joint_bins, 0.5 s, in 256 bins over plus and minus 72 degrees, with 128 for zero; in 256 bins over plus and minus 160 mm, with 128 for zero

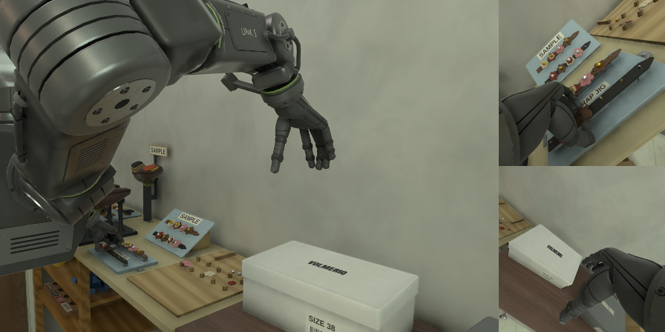R joints 36 121 -12 124 111 -64 26, 372 -372 419, 0 0 -100, 100 0 0, 81, tips 13 -10 103, 18 89 104, 3 90 105, -11 90 102, -24 88 86. L joints 76 92 -114 102 72 -16 18, 407 469 27, 0 -5 -100, -100 7 0, 16, tips 14 -19 90, 14 -58 92, 5 -37 61, -8 -34 55, -18 -33 49. Torso joints 759. Base. Camera -104 -767 494, 68 72 -13, 73 -68 2

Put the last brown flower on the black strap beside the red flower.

128 128 128 128 128 128 128 255 128 128 128 128 128 128 128 128 128 128 128 128 128 128 128 128 128 128 128 128 128 128 65 128 131 128 128 125 129 128 128 128 128 128 128 128 128 128 128 128 128 128
